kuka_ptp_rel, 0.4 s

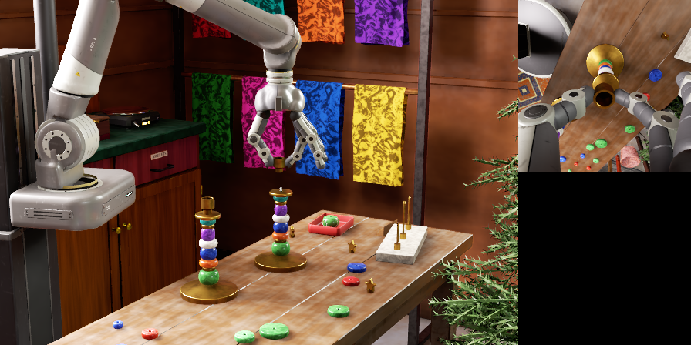R joints -4 12 12 105 -24 75 -13, 529 128 253, 0 0 -100, 98 17 0, 23, tips 0 -25 175, 30 100 174, 0 21 177, -30 95 176. Torso joints 733. Camera 934 -1740 669, -23 95 -23, 97 24 0

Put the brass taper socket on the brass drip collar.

PTP_REL {A1 1.10, A2 0.36, A3 -0.74, A4 0.28, A5 0.37, A6 -0.85, A7 -1.56}
GRIP(8.3)
SET_index({index_x 0.0, index_y -1.3, index_z 0.5})
